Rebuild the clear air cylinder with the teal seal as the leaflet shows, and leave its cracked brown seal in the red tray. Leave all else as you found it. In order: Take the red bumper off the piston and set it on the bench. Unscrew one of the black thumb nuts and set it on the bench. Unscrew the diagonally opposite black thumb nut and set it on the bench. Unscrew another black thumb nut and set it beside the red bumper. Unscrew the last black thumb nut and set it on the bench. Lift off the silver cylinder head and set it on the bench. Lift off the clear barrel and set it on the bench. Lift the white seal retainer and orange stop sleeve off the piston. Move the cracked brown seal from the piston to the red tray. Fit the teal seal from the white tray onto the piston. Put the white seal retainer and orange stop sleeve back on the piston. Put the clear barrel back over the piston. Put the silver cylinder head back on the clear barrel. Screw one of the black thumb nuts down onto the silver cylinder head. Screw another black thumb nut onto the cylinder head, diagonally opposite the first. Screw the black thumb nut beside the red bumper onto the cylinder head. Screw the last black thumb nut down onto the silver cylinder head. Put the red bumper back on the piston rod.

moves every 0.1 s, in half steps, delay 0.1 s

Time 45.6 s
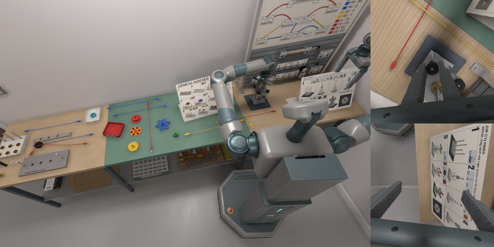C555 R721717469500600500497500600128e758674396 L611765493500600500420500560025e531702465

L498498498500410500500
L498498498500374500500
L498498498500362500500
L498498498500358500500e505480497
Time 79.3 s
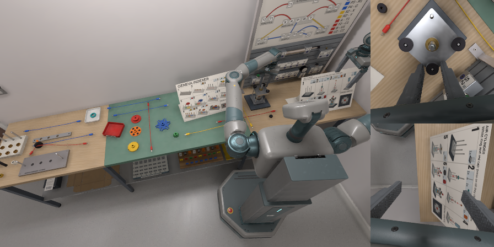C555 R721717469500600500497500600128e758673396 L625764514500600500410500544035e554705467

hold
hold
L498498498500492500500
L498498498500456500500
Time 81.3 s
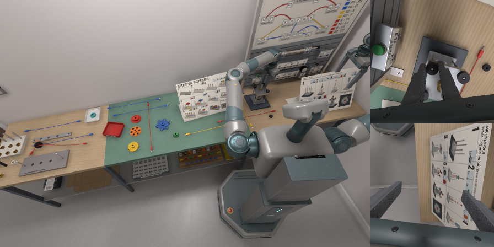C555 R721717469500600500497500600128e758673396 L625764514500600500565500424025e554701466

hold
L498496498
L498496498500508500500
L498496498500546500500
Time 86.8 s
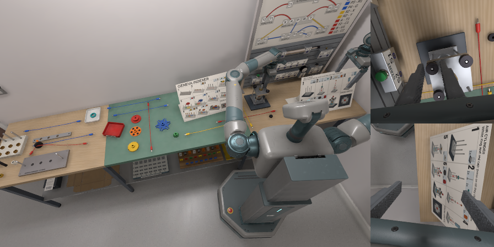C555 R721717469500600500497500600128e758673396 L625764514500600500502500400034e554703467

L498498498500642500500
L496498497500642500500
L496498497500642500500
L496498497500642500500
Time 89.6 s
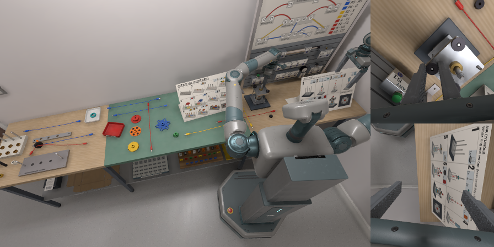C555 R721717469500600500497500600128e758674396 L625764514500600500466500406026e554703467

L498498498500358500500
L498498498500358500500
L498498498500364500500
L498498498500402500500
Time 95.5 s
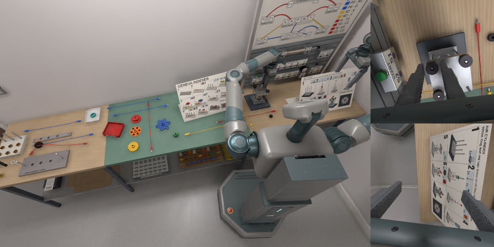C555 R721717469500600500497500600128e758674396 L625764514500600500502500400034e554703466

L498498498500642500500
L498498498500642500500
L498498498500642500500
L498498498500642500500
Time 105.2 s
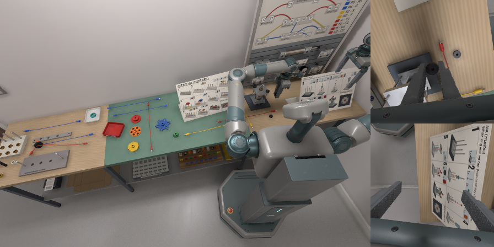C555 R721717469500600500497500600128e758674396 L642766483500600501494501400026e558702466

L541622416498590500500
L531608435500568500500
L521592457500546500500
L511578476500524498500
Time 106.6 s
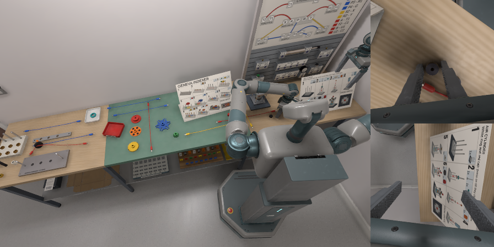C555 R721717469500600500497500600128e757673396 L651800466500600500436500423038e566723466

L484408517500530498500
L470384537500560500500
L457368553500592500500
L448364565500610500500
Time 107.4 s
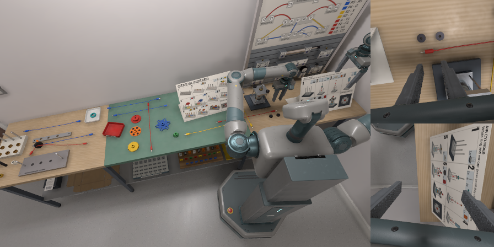C555 R721717469500600500497500600128e757674396 L639764482500600500400500498038e555703466

L437440581502604500500
L448482565502580500500
L465510542502550500500
L480516520500526502500
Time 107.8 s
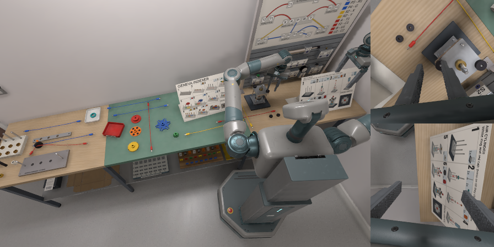C555 R721717469500600500497500600128e758674396 L631755493501600500412501548038e551701466

hold
L496500501
hold
hold
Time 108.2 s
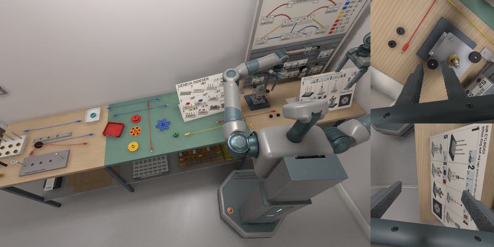C555 R721717469500600500497500600128e758674396 L629757496500600499418500557038e550702467

L498514498
L498528498502500498500
L496540497
L496540499
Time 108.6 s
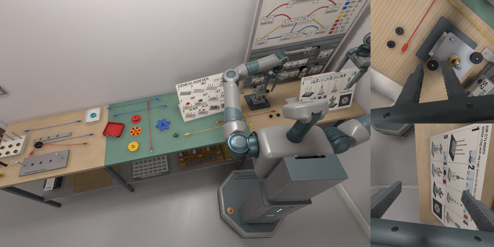C555 R721717469500600500497500600128e758674396 L629761496500600500418500557038e549704467

L496530497500500500500
hold
hold
hold
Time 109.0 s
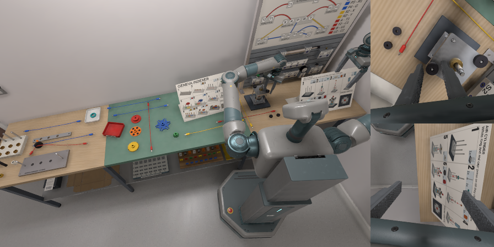C555 R721717469500600500497500600128e758674396 L628764496500600500418500557038e549707467

L498498498500500500462
hold
hold
hold
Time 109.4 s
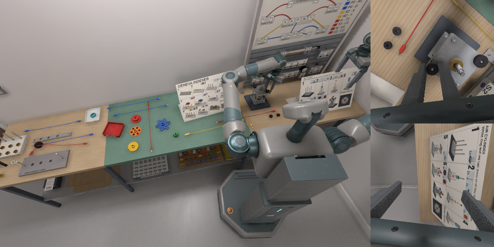C555 R721717469500600500497500600128e758674396 L628765496500600500418500557025e549707467

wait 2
L498498498500454500500
L498498498500410498500
L498498498500374498500
L498498498500362498500
L498498498500358498500
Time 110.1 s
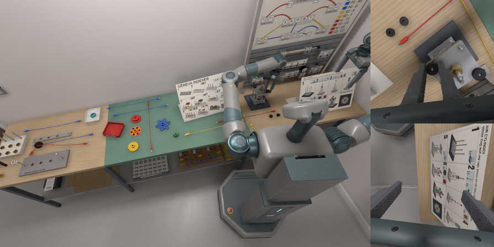C555 R721717469500600500497500600128e758674396 L629765496500600500401500513025e549706467

L498498498500356500500
L498498498500356498500
L498498498500356498500
L496498497500356500500
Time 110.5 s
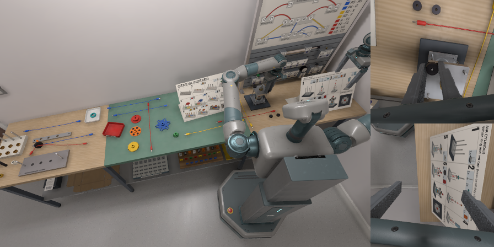C555 R721717469500600500497500600128e758674396 L629764496500600500416500445025e549705467

L496498497500356500500
L496498497500356500500
L496498497500356500500e501480496
L496498497500356500500
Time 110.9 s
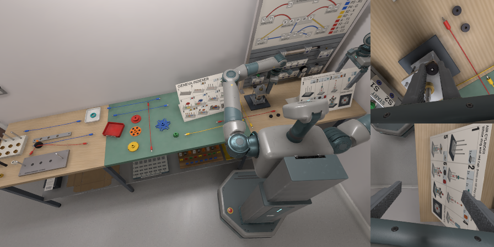C555 R721717469500600500497500600128e758674396 L629764496500600500483500401025e549703467

L496498497500356500500
L496498497502356500500
L496498497502356500500
L496498497500356500500
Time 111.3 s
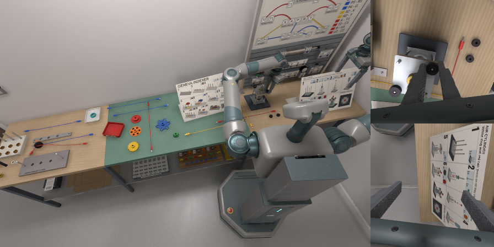C555 R721717469500600500497500600128e758673396 L629764497500600500560500420025e549699466

L497498495500356500500
L497498495500356500500
L497498495500358500500
L497498495500358500500
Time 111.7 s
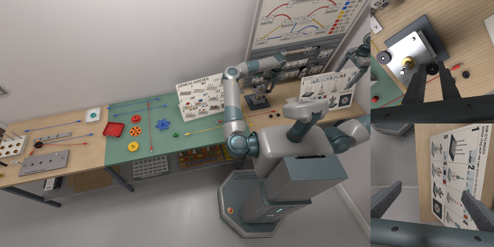C555 R721717469500600500497500600128e758673396 L629764497500600500599500489025e549697466

L497498495500356500500
L499498496500356500500
L499498496500364500500
L499498496500402500500
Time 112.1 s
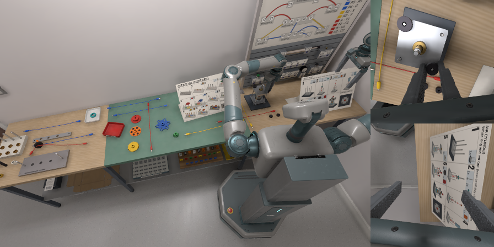C555 R721717469500600500497500600128e758674396 L628764497500600500569500572025e549693465

L499498496500446500510
L499498496500478500509
L498498498500500500500
L498498500500544500500
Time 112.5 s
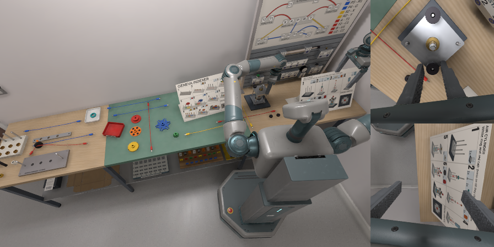C555 R721717469500600500497500600128e758674396 L629764496500600500542500591034e549692464

L498498500500590500500
L498498498500622500500
L496498497500636500500
L496498497500642500500
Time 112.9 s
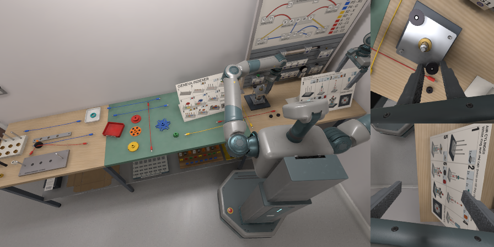C555 R721717469500600500497500600128e758674396 L629764496500600500573500568034e549693465

L498498498500644500500
L498498498502644500500
L498498498500644500500
L498498498500644500500
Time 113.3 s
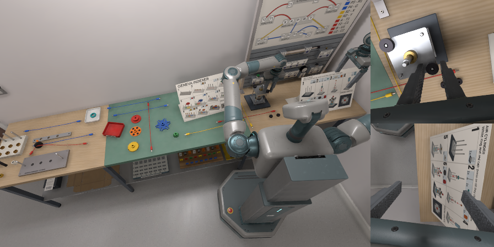C555 R721717469500600500497500600128e758674396 L629764496500600500600500495034e549697466

L496498499500644500500
L498498498500644500500
L498498498500644500500
L498498498500644500500
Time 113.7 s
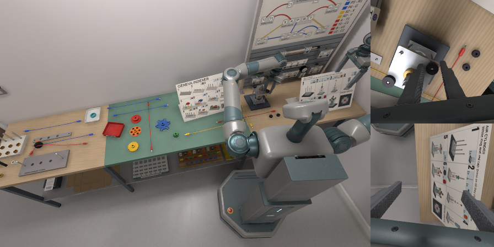C555 R721717469500600500497500600128e758674396 L628764496500600500556500417034e549701466

L498498498500642500500
L498498498500642500500
L496498497500644500500
L496498497500644500500
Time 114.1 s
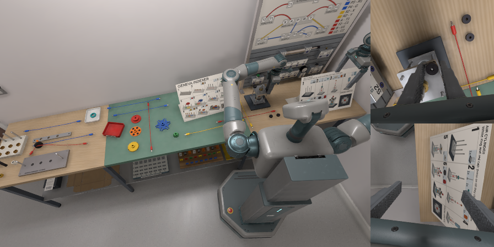C555 R721717469500600500497500600128e758674396 L629764496500600500489500401034e549702467

L498498498500644500500
L498498498500644500500
L498498498500644500500
L498498498500644500500
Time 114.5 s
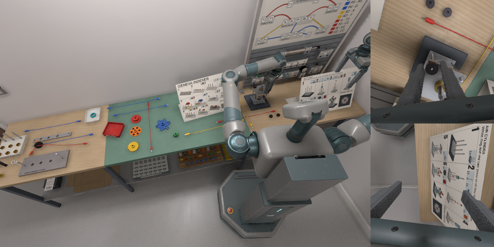C555 R721717469500600500497500600128e758674396 L628764496500600500414500449034e548705467

L498498498500644500500
L498498498500642500500
L498498498500636500500
L498498498502598500500
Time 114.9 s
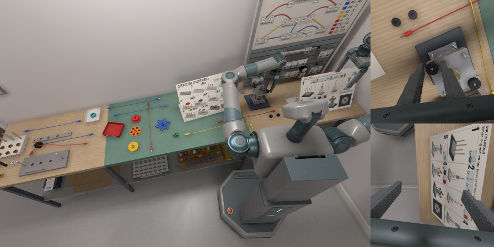C555 R721717469500600500497500600128e758674396 L628764496500600500402500518034e548706467

hold
L498498498502522500500
L496498499500506500500
hold
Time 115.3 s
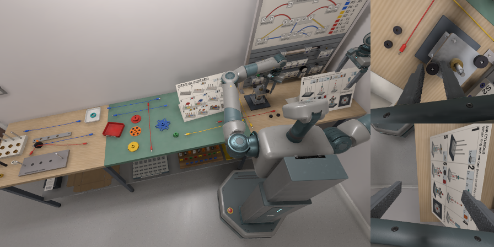C555 R721717469500600500497500600128e758674396 L629764496500600501418500557034e549707467

L498498498500500500466
L498498498
hold
hold
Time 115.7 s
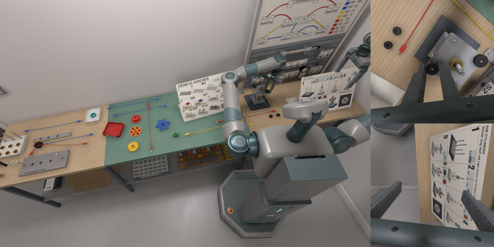C555 R721717469500600500497500600128e758674396 L628764496500600500418500558026e549707467

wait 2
L498498498500454500500
L498498498500408500500
L498498498500374500500
L498498498500362500500
L498498498500358500500
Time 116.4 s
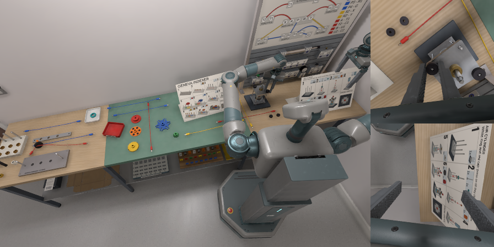C555 R721717469500600500497500600128e758674396 L629764496500600500403500522026e549706467

L498498498500356500500e506488499
L496498497500356500500
L496498497500356500500
L496498497500356500500
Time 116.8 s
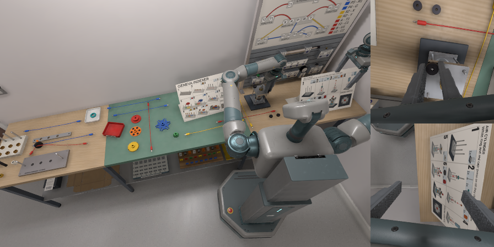C555 R721717469500600500497500600128e758673396 L629764496500600500417500445026e549705467

L496498497500356500500
L496498497500356500500
L496498497500356500500
L496498497500356500500
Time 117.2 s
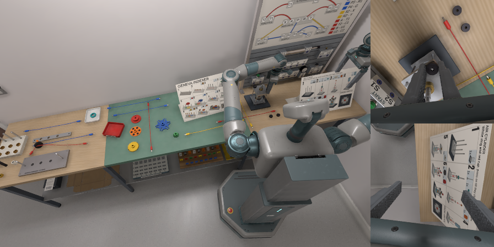C555 R721717469500600500497500600128e758673396 L629764496500600500483500401026e549703467

L496498497500356500500e505486497
L496498497500356498500
L496498497500356498500
L496498497500356500500
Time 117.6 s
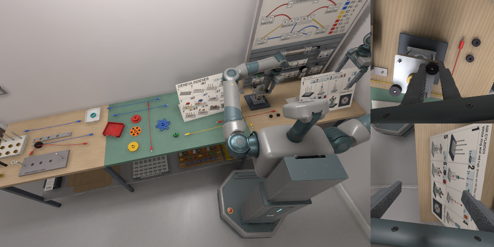C555 R721717469500600500497500600128e758673396 L629764497500600500560500420026e549700466

L496498497500356500500
L497498495500356500500
L497498495500358500500
L497498495500358500500
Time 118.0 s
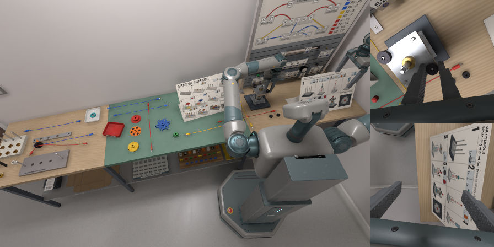C555 R721717469500600500497500600128e758673396 L629764497500600500600500499026e548697466

L499498496500356500500e507476493
L499498496500356500500
L499498496500364500500
L498498498500402500500
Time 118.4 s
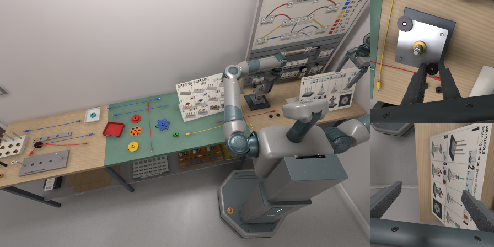C555 R721717469500600500497500600128e758673396 L628764497500600500576500565026e549694465

L498498498500446500510
L498498498500478500509
hold
hold
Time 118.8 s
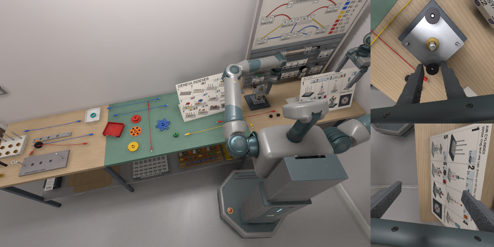C555 R721717469500600500497500600128e758674396 L628764496500600500542500591035e549692464

L496498497500508498500
L496498497500546498500
L498498498500590500500
L498498498500622500500
